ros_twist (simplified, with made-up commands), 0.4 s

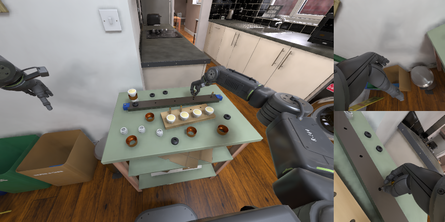R 688 -276 66, 0 0 -100, 91 41 0, 4, tips 13 31 104, 20 47 105, 4 50 105, -8 35 47, -18 35 43. L 527 380 222, 0 0 -100, -88 -48 0, 81, tips 13 10 103, 18 -89 104, 3 -90 105, -11 -90 102, -24 -88 86. Base. Head -9 44. Camera 135 -12 491, 70 -11 -70, -15 -99 0

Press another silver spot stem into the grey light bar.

right_twist: {linear: {x: -0.001, y: -0.001, z: -0.001}, angular: {x: 0.01, y: 0.01, z: 0.02}}
right_gripper: {position: 0.000}
right_thumb: {thumb_x: -0.001, thumb_y: -0.013, thumb_z: 0.007}
right_index: {index_x: 0.003, index_y: 0.004, index_z: 0.002}
right_middle: {middle_x: 0.002, middle_y: 0.002, middle_z: 0.002}
right_ring: {ring_x: 0.000, ring_y: 0.000, ring_z: 0.000}
right_little: {little_x: 0.000, little_y: 0.000, little_z: 0.000}
left_twist: {linear: {x: 0.000, y: 0.000, z: 0.000}, angular: {x: 0.00, y: 0.00, z: 0.00}}
left_gripper: {position: 0.081}
left_thumb: {thumb_x: 0.000, thumb_y: 0.000, thumb_z: 0.000}
left_index: {index_x: 0.000, index_y: 0.000, index_z: 0.000}
left_middle: {middle_x: 0.000, middle_y: 0.000, middle_z: 0.000}
left_ring: {ring_x: 0.000, ring_y: 0.000, ring_z: 0.000}
left_little: {little_x: 0.000, little_y: 0.000, little_z: 0.000}
cmd_vel: {linear: {x: 0.000, y: 0.000}, angular: {z: 0.000}}
head: {pan: 0.00, tilt: 0.00}
